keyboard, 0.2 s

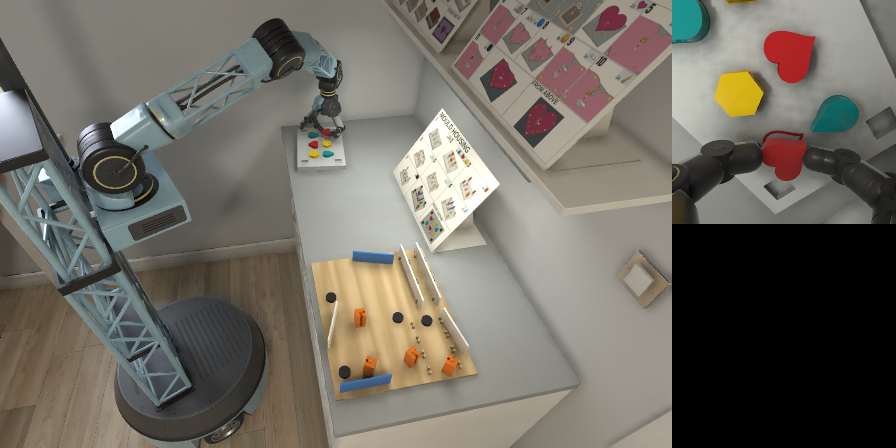R -31 926 1446, -4 100 3, -82 -5 57, 33, tips 0 -30 158, 30 110 168, 0 26 160, -30 110 169. Camera 966, 1 71 70, 100 -1 0

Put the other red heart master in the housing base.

> f3 w1 i1 e1 x15 thumb 0 -1 0 index 0 1 -1 ring 0 2 -1
